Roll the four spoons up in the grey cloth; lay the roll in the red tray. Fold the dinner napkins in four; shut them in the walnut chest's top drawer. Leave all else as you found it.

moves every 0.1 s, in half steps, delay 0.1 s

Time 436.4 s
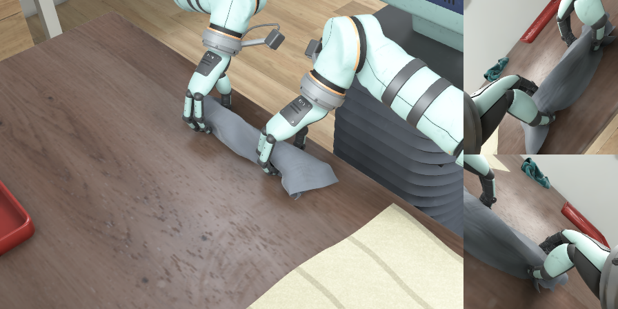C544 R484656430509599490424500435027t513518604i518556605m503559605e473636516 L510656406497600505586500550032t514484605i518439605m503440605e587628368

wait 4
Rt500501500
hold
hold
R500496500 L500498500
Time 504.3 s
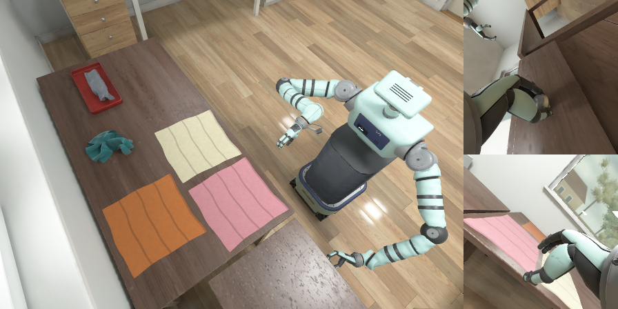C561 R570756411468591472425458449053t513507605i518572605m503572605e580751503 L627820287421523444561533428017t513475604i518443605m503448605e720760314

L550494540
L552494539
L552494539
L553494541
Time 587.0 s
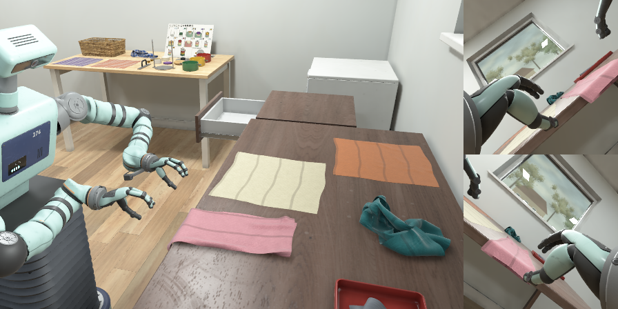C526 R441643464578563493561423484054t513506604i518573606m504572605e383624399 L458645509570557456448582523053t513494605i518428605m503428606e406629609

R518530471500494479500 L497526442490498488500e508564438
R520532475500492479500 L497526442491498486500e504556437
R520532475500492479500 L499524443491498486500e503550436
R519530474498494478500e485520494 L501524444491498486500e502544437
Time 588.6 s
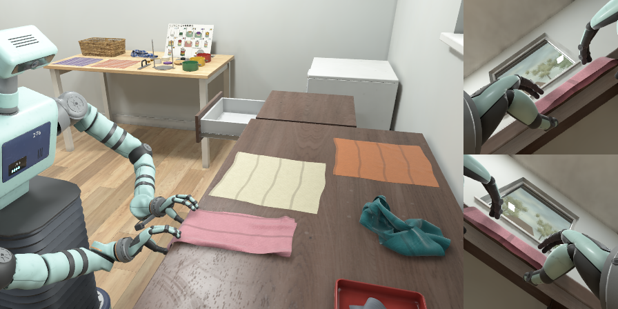C526 R462658449595530501530405492054t513506604i518573605m504572605e377632396 L471658480582530451470595508053t513494605i518428605m503428606e412652575

hold
L497496501
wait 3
L499496502
L498496504
hold
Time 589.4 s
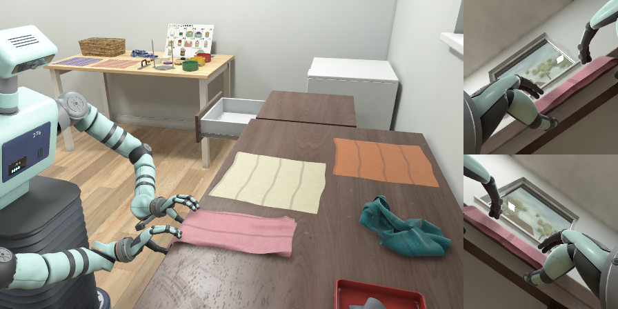C526 R463658449595530501530405492054t513506604i518573605m504572605e377632396 L471658480582530451470595508053t513494605i518428605m503428606e412651575

hold
hold
R496494500499500497500t500506500i500496500m500495500 L497496501500500496500t500494500i500505500m500505500
R493492501498500495500 L495492502499500493500
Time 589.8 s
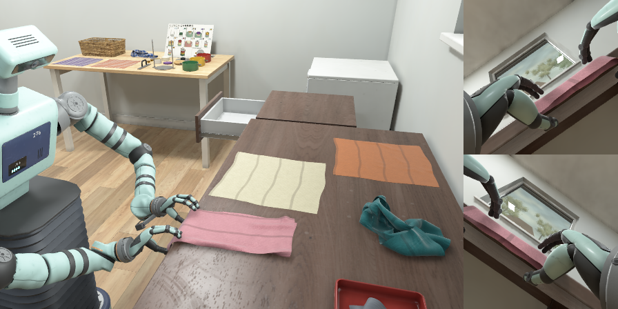C526 R463658449595530501530405492054t513506604i518573606m504572605e377632396 L471658481582530451470595508053t513494605i518428605m503428606e412651575

R492492502498500492500t500506500i500496500m500495500 L492492502497500494500m500505500
R494492503498500492500t500505500i500495500m500495500 L492492502497500494500t500496500i500505500m500505500
R495492502498500495500t500504500i500495500m500495500 L494492503498500495500t500496500i500505500m500506500
R495492502t500504500i500495500m500495500 L495492502500500496500t500496500i500505500m500506500
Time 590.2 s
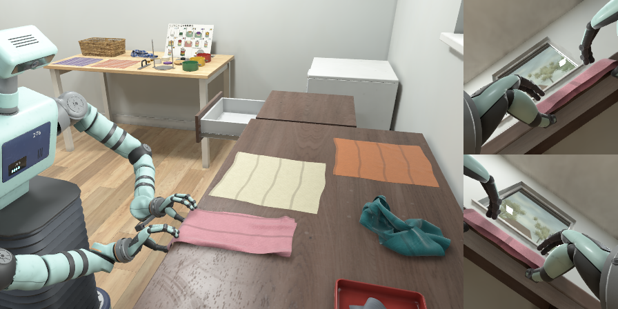C526 R462656449597525501525403493041t513513604i517567606m504566605e377633397 L470657481583525451475597507041t513487605i518434605m503434606e411652575

R495492502t500504500i500495500m500495500 L495492502t500496500i500505500m500506500
R495492502i500495500m500495500 L495492502499500502500t500496500i500505500m500506500
R495492502t500504500i500494500m500495500 L495492502t500496500i500505500m500506500
R495492502501500503500t500504500i500494500m500495500 L496492500501500503500t500496500i500506500m500506500
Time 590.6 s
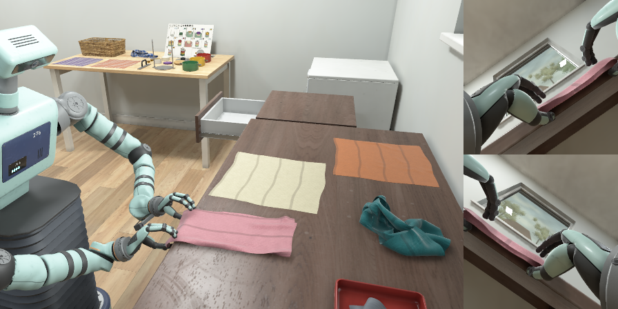C526 R461655450597524501524403494031t513517604i517561606m504560605e376632396 L469656481584525451475597506029t513483605i518440605m503442606e411652576

R495492502t500504500i500494500m500495500 L496492500t500495500i500506500m500506500
R495492502501500503500t500504500i500494500m500495500 L495492502501500503500t500495500i500506500m500506500
R496494500502500505500t500504500i500494500m500495500 L496492503502500505500t500495500i500506500m500506500
R496494500502500508500t500504500i500494500m500495500 L496492503502500508500t500495500i500506500m500506500
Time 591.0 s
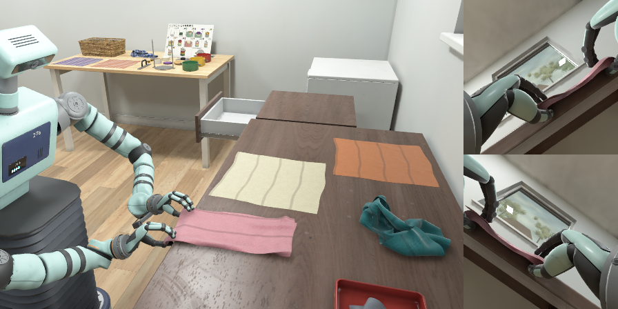C526 R460654450596527501527404493020t513521604i517554606m504554605e376632395 L468655481583527451473596507017t513478605i518447606m504449606e411652576

R495492502502500510500t500504500i500494500m500495500 L495494502502500508500t499495500i500506500m500506500
R495492502502500510500t500504500i500494500m500495500 L493494501502500508500t499495500i500506500m500506500
R495494502502500508500t500505500i500493500m500495500 L496492500502500510500t500495500i500506500m500506500
R495494502502500508500t500505500i500493499m500495500 L497494501502500510500t500494500i500507499m500507499
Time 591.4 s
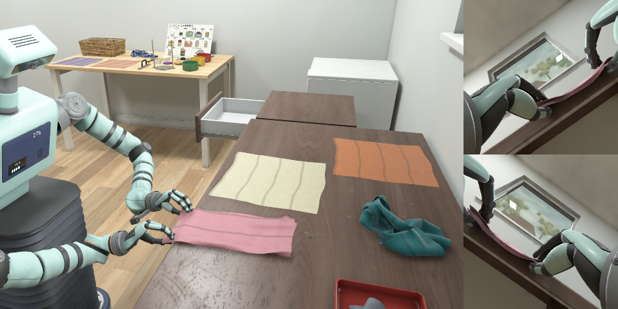C526 R459654450594534502534406491009t513526605i517547606m504548605e375630394 L467654482581533452467594509005t513472605i518454606m503456606e411651578

R497494501502500508500t500505500i500493498m500495500e506486497 L495494502502500508500t500494500i500507498m500506499e507490504
R497494501502500508500t500505500i500494498m500495500 L495494502502500508500t500494500i500506498
R497492501502500508500t499505500m499494500 L497494501502500508500t500496499i500503499m500503498
R497492501501500507500t500507499 L500492500502500508500t501489496i499506497m501505497
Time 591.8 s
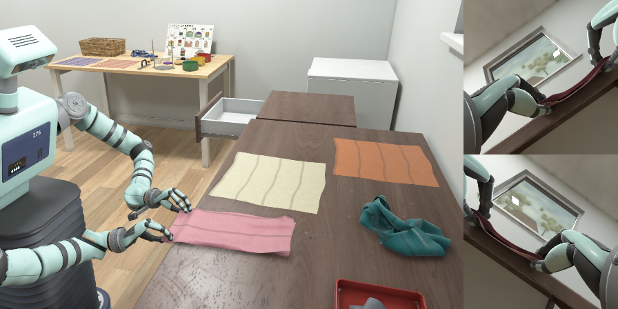C526 R459654450592540502540409489000t513529605i518541605m504543606e376627393 L467654482578540452460591511000t513471606i519458606m503459607e412650579

Rt500504499i500499500m500498499 Lt501484494i498510496m501508496
Rt500510497i499495498m501496497 L497496501t502481493i498512495m501508496
R500496500502500501500t501516494i499491496m501494496
Rt501518493i498489495m501493496
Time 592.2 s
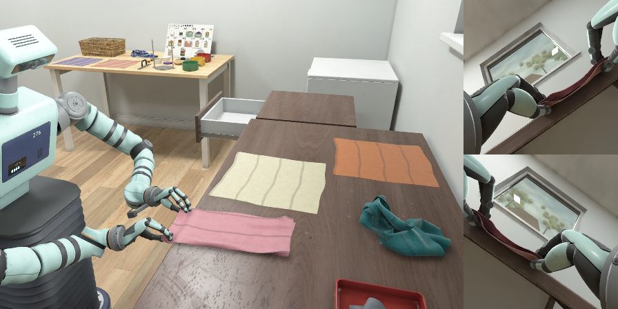C526 R458653450591542503542410489000t513530605i518542606m503542606e376626392 L467653482577542453458590511000t513470605i519458605m504460606e412649579

R497496501
hold
hold
hold
R500492500 L500492500
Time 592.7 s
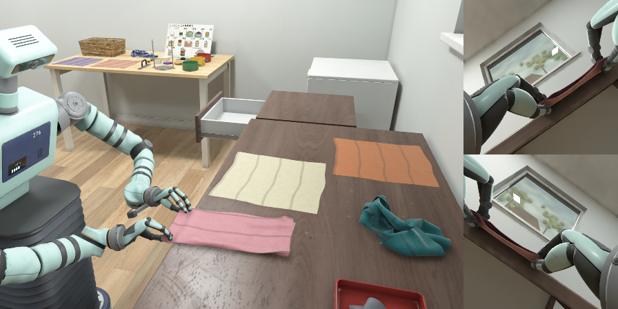C526 R458653450591542503542410488000t512530605i514542605m504541606e376626392 L467653482577542453458590511000t513470606i519459605m504459606e412650579

R500484500501500503500 L500484500501500503500
R497476501501500507500 L500476500502500508500
R499470502502500510500 L498468499502500508500
R500460500503500511500 L500460500503500511500
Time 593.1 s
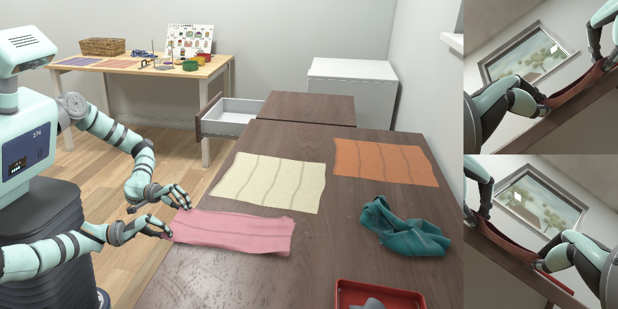C526 R459650450589546503546412488000t512530605i514542605m504541606e376624391 L467650482576546453454588512000t513470606i519459605m504459606e413648579

R503450499504500514500e507460490 L502452501504500514500e522474501
R503446499503500515500e508450489 L501444498503500515500e526468498
R504440500503500515500e507450490 L504438497503500515500
R505434498505500516500t502518494e505448491 L505434498505500516500
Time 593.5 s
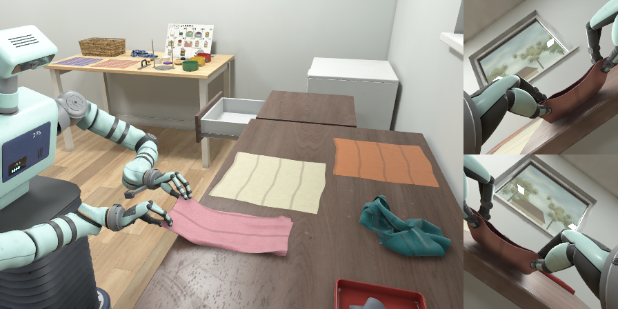C526 R459640450584555504555418485000t512530605i514542605m504541606e376616388 L468640481570555454445582515000t513470606i520459605m504459606e417644579

R507430499505500516500e506444492 L507430499505500516500
R507428499505500516500e505440496 L508428498505500516500
R508426498503500515500e504438497 L509428496505500516500
R511424497503500515500e503436499 L508424498505500516500
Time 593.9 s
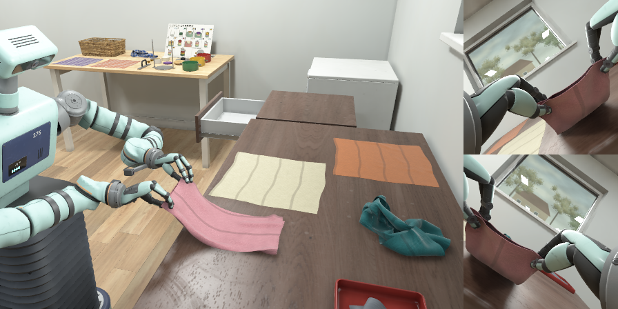C526 R461625450576564507564426483000t512531605i514542605m504541606e377604386 L470625481563565457436574518000t513470605i520459605m504459606e424635577

R511426497504500518500e502440501 L510426498505500516500
R510426498505500516500e500440504 L510426498503500515500
R507428499505500516500 L508428498503500515500
R505428498503500515500 L507430499505500516500
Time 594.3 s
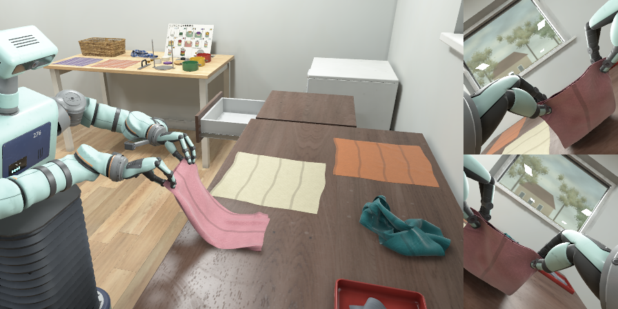C526 R464610449567573509573435480000t512531605i514542605m504541606e377590386 L472610480554573459427565520000t513470605i520459605m504459606e430625572

R505430498503500515500 L507432499505500516500
R507432499503502515500 L507432499503500515500
R506432501504502514500 L507432499504500514500e516444479
R506434501504500514500 L504434500504500514500
